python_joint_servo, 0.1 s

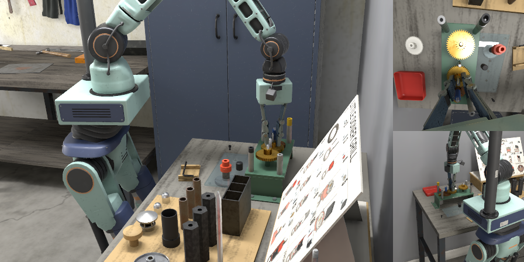R joints -10 42 -17 104 19 37 63, 518 -27 117, 0 0 -100, -99 -15 0, 19. Torso joints 417. Base. Camera 490 -1288 672, -15 91 -38, 99 14 -5
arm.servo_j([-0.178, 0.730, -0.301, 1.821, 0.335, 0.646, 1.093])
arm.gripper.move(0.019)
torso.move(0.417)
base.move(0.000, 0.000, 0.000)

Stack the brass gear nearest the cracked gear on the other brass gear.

arm.servo_j([-0.190, 0.688, -0.318, 1.822, 0.320, 0.685, 1.105])
arm.gripper.move(0.000)
